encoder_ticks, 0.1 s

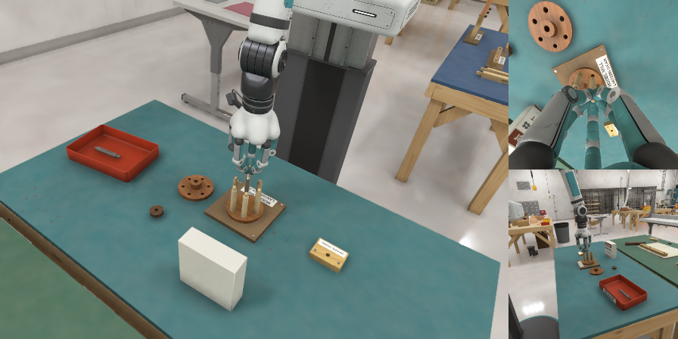R joints -6 48 117 0 15 -91, 490 46 118, 0 0 -100, -12 99 0, 3, tips 0 -10 146, 9 -3 146, 6 8 146, -6 7 146, -10 -4 145. Torso joints 807. Camera 1054 316 617, -70 -33 -63, -49 87 10
1980,2593,3378,2050,2221,1009,3,0,-10,146,9,-3,146,6,8,146,-6,7,146,-10,-4,145,807

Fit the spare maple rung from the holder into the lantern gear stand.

1981,2615,3369,2050,2208,1008,0,-1,-1,141,-2,-1,140,3,5,144,1,-3,139,-4,-3,142,807
